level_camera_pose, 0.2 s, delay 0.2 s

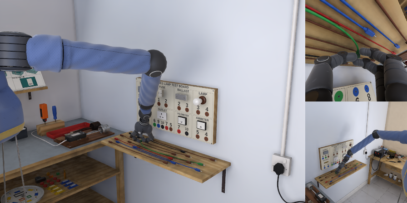R -77 725 1912, -10 84 53, -96 -23 18, 0, tips 0 -9 158, 15 17 161, -15 1 157. Base. Camera 1577, 0 24 97, 100 1 0
R481681728490584553404477518000t500500500i500500500m500500500 B500500500

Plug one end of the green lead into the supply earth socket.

R481679728t500511493i500487493m500493496
